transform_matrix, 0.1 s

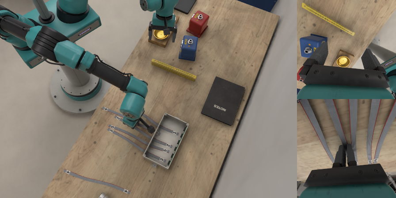R 783 2 17, -1 0 -100, 35 -94 0, 8. L 591 319 172, 22 -23 -95, -72 -70 1, 94. Camera 1109 -176 1144, -30 24 -92, 63 78 0
right matrix: 0.938 0.347 -0.010 0.783 0.347 -0.938 -0.002 0.002 -0.010 -0.002 -1.000 0.017; gripper: 0.008
left matrix: 0.662 -0.717 0.217 0.591 -0.679 -0.697 -0.233 0.319 0.318 0.007 -0.948 0.172; gripper: 0.094

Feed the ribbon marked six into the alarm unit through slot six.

right matrix: 0.938 0.347 -0.010 0.783 0.347 -0.938 -0.004 0.002 -0.010 0.000 -1.000 0.011; gripper: 0.009
